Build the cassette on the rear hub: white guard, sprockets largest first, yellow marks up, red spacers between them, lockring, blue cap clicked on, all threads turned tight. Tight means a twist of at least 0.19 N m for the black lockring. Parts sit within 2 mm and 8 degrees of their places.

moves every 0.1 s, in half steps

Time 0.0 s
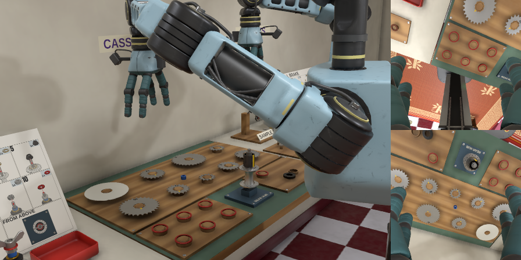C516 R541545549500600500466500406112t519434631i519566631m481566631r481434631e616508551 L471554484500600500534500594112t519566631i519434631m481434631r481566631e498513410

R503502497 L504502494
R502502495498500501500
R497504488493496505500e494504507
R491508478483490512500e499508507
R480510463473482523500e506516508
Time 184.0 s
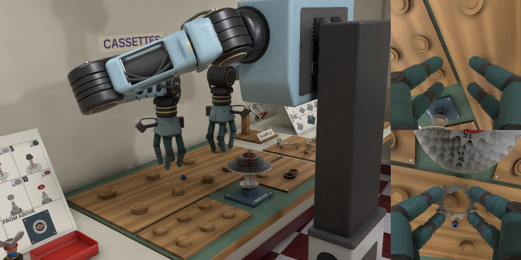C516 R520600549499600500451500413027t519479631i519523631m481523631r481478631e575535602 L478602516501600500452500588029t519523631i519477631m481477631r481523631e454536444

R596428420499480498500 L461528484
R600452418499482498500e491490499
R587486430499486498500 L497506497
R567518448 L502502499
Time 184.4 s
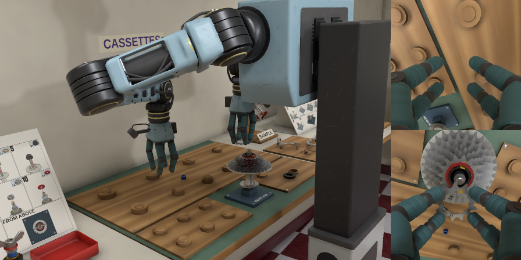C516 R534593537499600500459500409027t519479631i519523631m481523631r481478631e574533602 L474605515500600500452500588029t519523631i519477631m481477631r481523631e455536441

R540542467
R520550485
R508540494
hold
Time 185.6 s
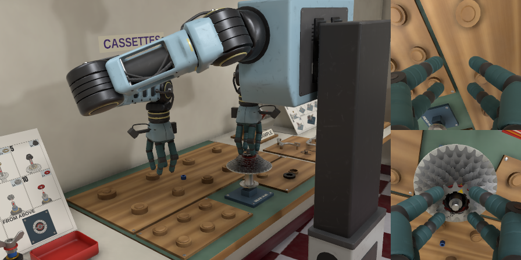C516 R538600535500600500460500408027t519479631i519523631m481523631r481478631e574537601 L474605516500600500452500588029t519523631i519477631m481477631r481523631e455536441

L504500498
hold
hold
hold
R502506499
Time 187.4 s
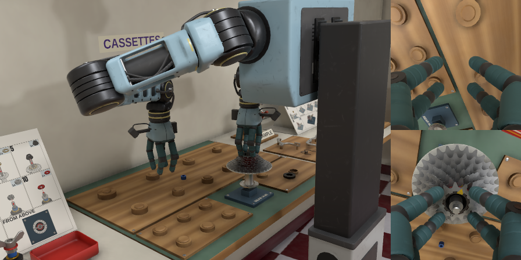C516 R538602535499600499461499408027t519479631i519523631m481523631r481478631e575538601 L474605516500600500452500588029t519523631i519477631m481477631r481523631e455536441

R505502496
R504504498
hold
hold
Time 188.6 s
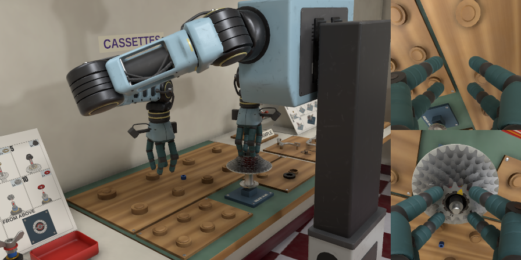C516 R538602535499600499461499408029t519477631i519523631m481523631r481477631e575538601 L474605516500600500452500588029t519523631i519477631m481477631r481523631e455536441

Ri500503500m500503500r500496500
Rt500499500r500498500
R504500498
R504498498t500499500i500502500m500502500r500498500
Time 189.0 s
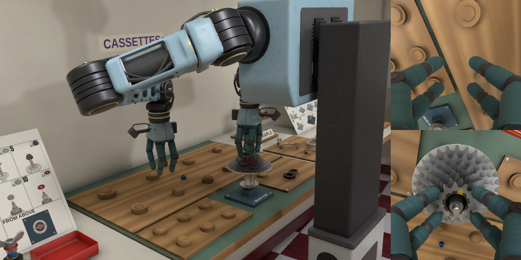C516 R538602535499600499461499408035t519474631i519526631m481526631r481474631e575538601 L474605516500600500452500588029t519523631i519477631m481477631r481523631e455536441

R504496498
hold
hold
hold
R502476499501500497500 L510496518
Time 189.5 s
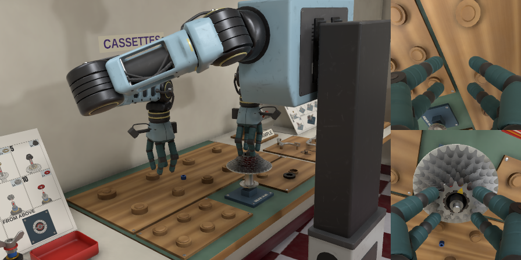C516 R538601535499600499461499408038t518473631i519527631m481527631r481472631e575538601 L474605516500600500452500588029t519523631i519477631m481477631r481523631e455536441

R501454502503498497500i500499500m500499500r500501500 L515494539
R497446519501488497500t500503500i500494499m500494499r500506499 L522500571
R493456540502478499500t500499500i500499500m500499500r500501500 L528514595
R495476559500466500500t500503499i500495499m500495499r500505499 L534528610e516526628
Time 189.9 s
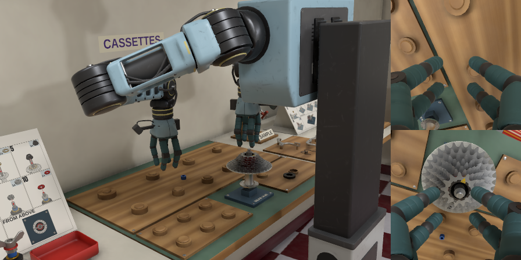C516 R537593537500600500466500406034t518474631i519524631m481524631r481475631e575533603 L476605525500600500452500588029t519523631i519477631m481477631r481523631e455538452

R500498567500458500500t500499500i500502500m500502500r500498500 L537536617
R508518570500454500500 L538538619
R516532567502452499500t500499501i500503501m500503501r500498501 L537540617
R523542564502452499500 L537542617
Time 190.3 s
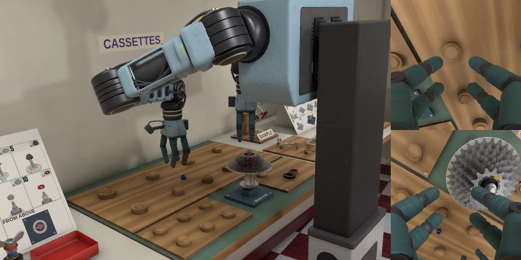C516 R537594549500600499490499401036t518474631i519526631m481526631r481474631e586529607 L482611545500600499452501588029t519523631i519477631m481477631r481523631e459543472

R529548562502452499500 L536544615
R536554559501452502500 L535548611
R543558555501452502500 L534550605
R552562550500452500500 L527550584
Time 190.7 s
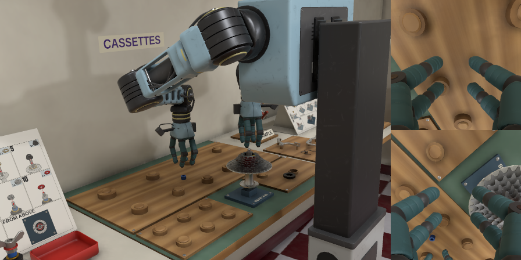C516 R542602559500600499517500402037t518474631i519527631m481527631r481474631e599528608 L488619564501600499452502588029t519523631i519477631m481477631r481523631e471546490

R557562543502454499500 L521546560
R563562536502454499500 L513534531
R569560529502452499500
R576558520502452499500
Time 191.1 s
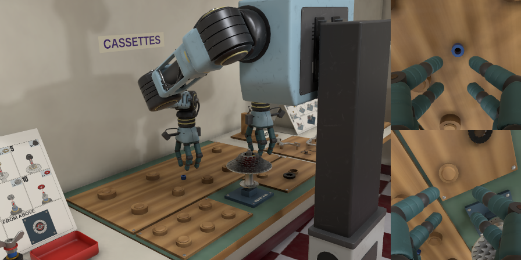C516 R552613567500600500543500410037t518474631i519527631m481527631r481474631e611528606 L491625573500600499452501588029t519523631i519477631m481477631r481523631e480547498

R582554513502452499500
R590548501500452500500
R595542492500454500500
R588538482500464500500
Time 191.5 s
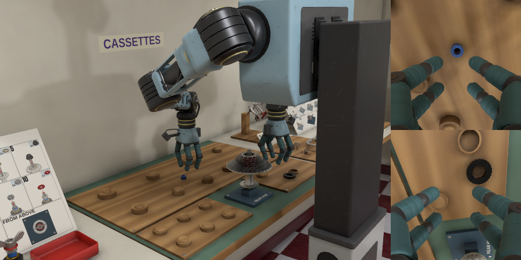C516 R566621568500600499566500425037t518474631i519527631m481527631r481474631e623527603 L490625573500600500452500588029t519523631i519477631m481477631r481523631e480547498

R573532477502478499500e539504483
R549522481
R525512487
hold
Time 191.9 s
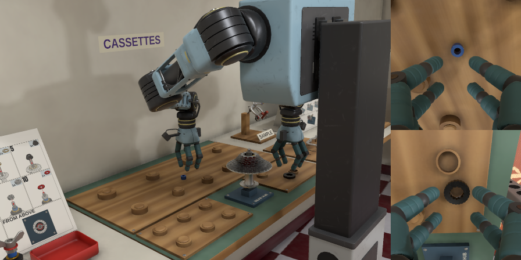C516 R576625566500600500573500432037t518474631i519527631m481527631r481474631e630527600 L490625573500600500452500588029t519523631i519477631m481477631r481523631e480547498

R503504497500500500500
hold
hold
hold
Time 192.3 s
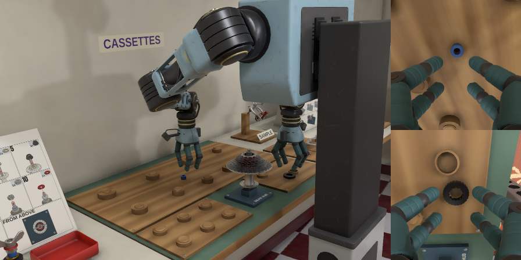C516 R576625566500600500573500432037t518474631i519527631m481527631r481474631e630527600 L490625573500600500452500588029t519523631i519477631m481477631r481523631e480547498

R502520495
R502540495
R502552495
R500550496
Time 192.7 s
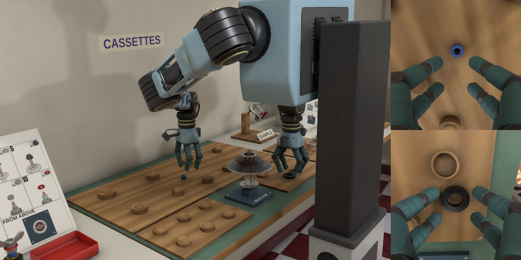C516 R576631566500600500573500431037t518474631i519527631m481527631r481474631e627530600 L490625573500600500452500588029t519523631i519477631m481477631r481523631e480547498

R501536497
hold
hold
hold
hold
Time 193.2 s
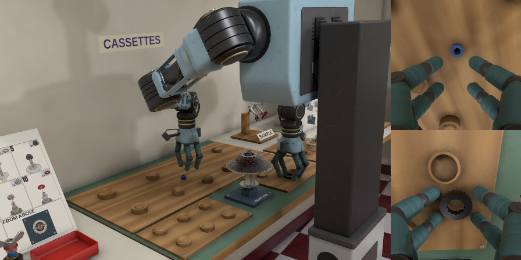C516 R576634566500600500573500431037t518474631i519527631m481527631r481474631e625532601 L490625573500600500452500588029t519523631i519477631m481477631r481523631e480547498

Rt500505500i500494500m500494500r500506500
hold
Rt500505500m500494500
Rt500505500i500494500m500494500r500506500
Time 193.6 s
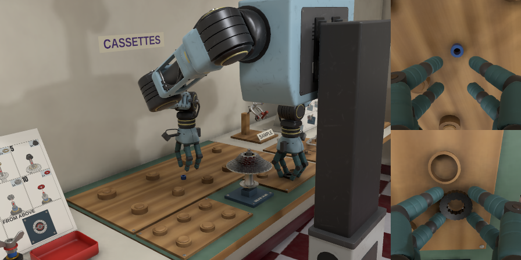C516 R576634566500600500573500431026t518479631i519521631m481521631r481479631e625532601 L490625573500600500452500588029t519523631i519477631m481477631r481523631e480547498

Rt500505500i500495500m500495500
Rt500503499i500495498m500495498r500505498
Rt500505498i500491497m500491497r500509497
hold
Rm500492497
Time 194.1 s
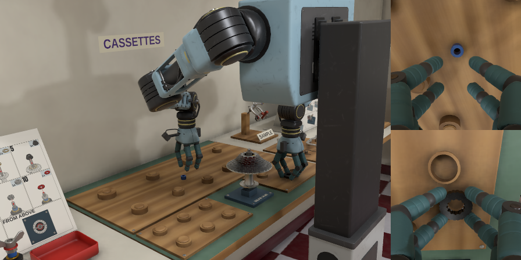C516 R576634566500600500573500431020t518482631i519518631m481518631r481482631e625532601 L490625573500600500452500588029t519523631i519477631m481477631r481523631e480547498

Rr500508497
Rm500492497r500509497
Ri500492497
Rt500505498
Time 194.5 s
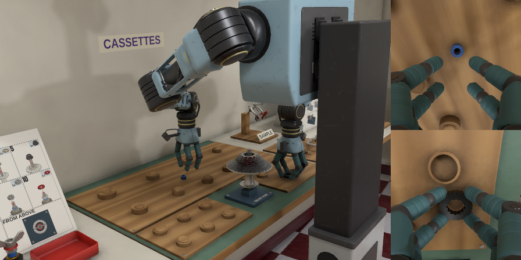C516 R576634566500600500573500431019t519482631i519518631m481518631r481482631e625532601 L490625573500600500452500588029t519523631i519477631m481477631r481523631e480547498

Rm500492497
Ri500492497m500491497r500509497
Rr500510496
R502502495i500491497
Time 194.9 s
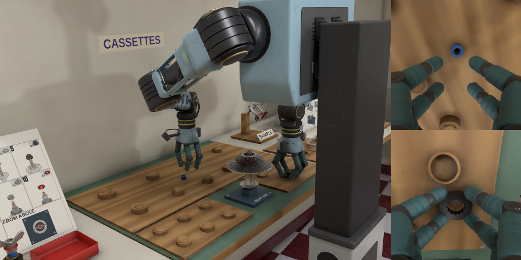C516 R576634566500600500573500431019t519482630i519518630m481518630r481483631e625532601 L490625573500600500452500588029t519523631i519477631m481477631r481523631e480547498

hold
Rm500490497
hold
R500502496t500505498i500490496
Rm500490496r500511496
Rt500506498
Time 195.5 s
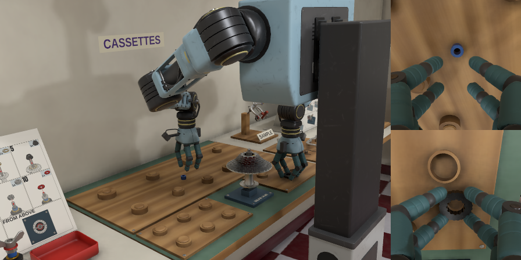C516 R575634565500600500573500431018t519482630i519517630m481517630r481483630e625532601 L490625573500600500452500588029t519523631i519477631m481477631r481523631e480547498

Rm500489496
R503498497
R503494497
R503488497
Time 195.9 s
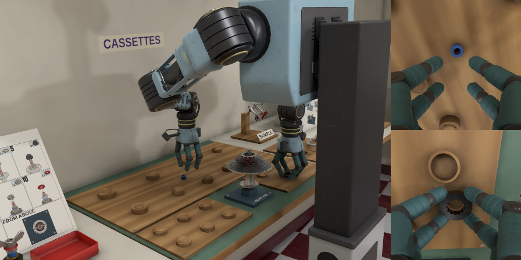C516 R576633565500600500573500432018t519482630i519517630m481517630r481483630e625532601 L490625573500600500452500588029t519523631i519477631m481477631r481523631e480547498

R500480496
R488464497500494500500
R470450496500488500500
R452442494500476500500
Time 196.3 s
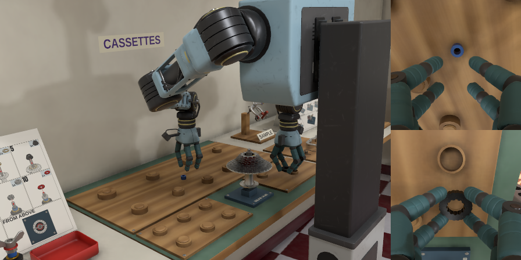C516 R573627565500600500575500434018t519482630i519517630m481517630r481483630e626530601 L490625573500600500452500588029t519523631i519477631m481477631r481523631e480547498

R437442494502464499500
R431444490502456499500
R429448487500452500500
R432450483500452500500
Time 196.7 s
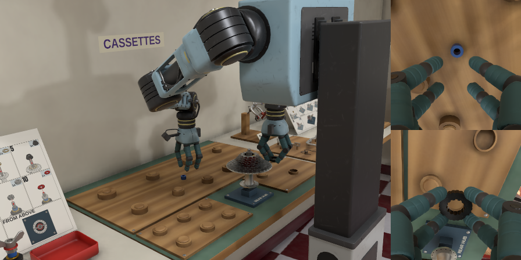C516 R561617565500600500589500454018t519482630i519517630m481517630r481483630e619529604 L490625573500600500452500588029t519523631i519477631m481477631r481523631e480547498

R435450480500452500500
R440452478500452500500e419486519
R443454474500452500500
R449456472500452500500
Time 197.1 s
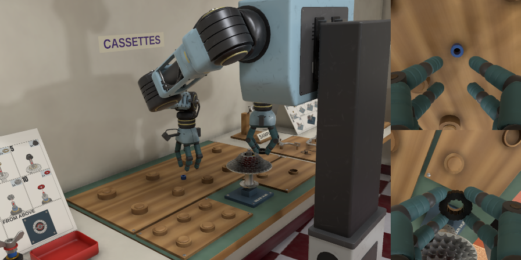C516 R551609562500600500598500480018t519482630i519517630m481517630r481483630e608528607 L490625573500600500452500588029t519523631i519477631m481477631r481523631e480547498

R452456468500452500500
R455456467500452500500
R460458463500452500500
R464460461501452502500
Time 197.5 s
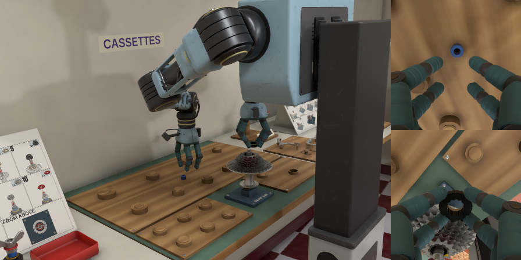C516 R543602557500600500600500508018t519482630i519517630m481517630r481483630e597525608 L490625573500600500452500588029t519523631i519477631m481477631r481523631e480547498

R469462457501452502500
R471464453500452500500
R477466451500452500500
R482468447500452500500
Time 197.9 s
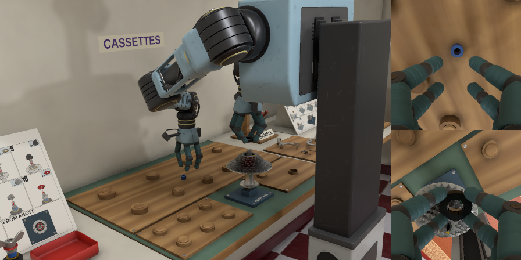C516 R538595550500600500594500535018t519482630i519517630m481517630r481483630e586523607 L490625573500600500452500588029t519523631i519477631m481477631r481523631e480547498

R487472445500452500500
R492478440500452500500
R497486438500454500500
R503502436500462500500
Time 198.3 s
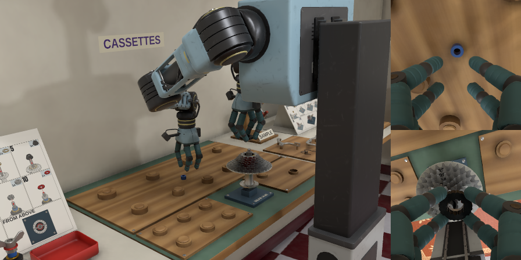C516 R537592541500600500581500559018t519482630i519517630m481517630r481483630e575522605 L490625573500600500452500588029t519523631i519477631m481477631r481523631e480547498

R507518440500472500500
R507536456500484500500
R507544475i501490497m501490497r501511496
R506536489t499505499i501490497m501490497r501511496
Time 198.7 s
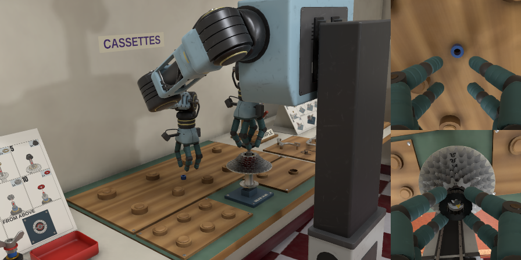C516 R537597534500600500575500566018t519482630i519517630m481517630r481483630e568525601 L490625573500600500452500588029t519523631i519477631m481477631r481523631e480547498

Ri501490497m501490497r501511496
Ri501490497m501489496r501511496
Ri501490497m501489496r501511496
Rt500506498i501490497m501489496r501511496
Ri501490497m501490496r501511496
R501504497i501490496m501490496r501511496
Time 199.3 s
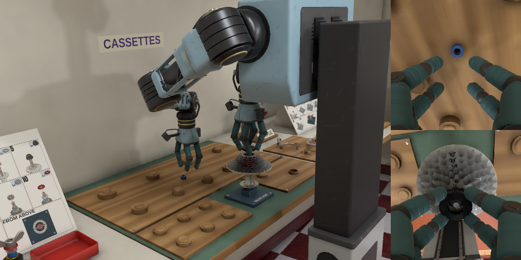C516 R538598534499600500575500566019t519482630i519517630m481517630r481483630e568527601 L490625573500600500452500588029t519523631i519477631m481477631r481523631e480547498

R501506497i501490496m501490496r501511496
R501510497i501490496m501490496r501511496
R503514497i501490496m501490496r501511496
R503514497i501490497m501490497r501511496
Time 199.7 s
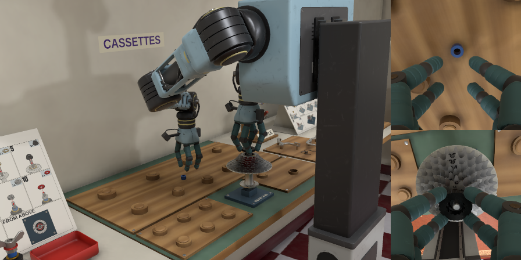C516 R537599535500600500575500566018t519482630i519517630m481517630r481483630e568527601 L490625573500600500452500588029t519523631i519477631m481477631r481523631e480547498

R503512497i501490497m501490497r501511496
R502510495i501490497m501490497r501511496
Ri501490496m501489496r501511496
Ri501490496m501489496r501511496
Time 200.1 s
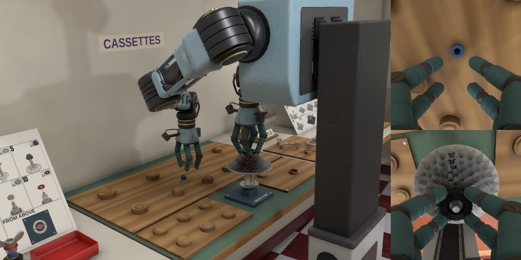C516 R538601535500600500575500566018t519483630i519517630m481517630r481483630e568528601 L490625573500600500452500588029t519523631i519477631m481477631r481523631e480547498

Ri501490496m501489496r501511496
R502500495500524500500i502490496m502489496r501511496
R502500495500568500500i502490496m502489496r502511496
R502500495500608500500i502490496m502489496r502511496e519520505
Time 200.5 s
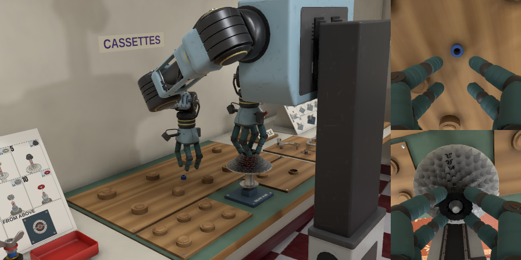C516 R538601535500600500583500556018t519483630i519517630m481517630r481483630e568529601 L490625573500600500452500588029t519523631i519477631m481477631r481523631e480547498

R502502495499632498500i502490496m502489496r502511496
R502502495500640500500i502490497m502489496r502511496
R502500495500642500500i502490497m502489496r502511496
R502500495502644499500i502490497m502489496r502511496
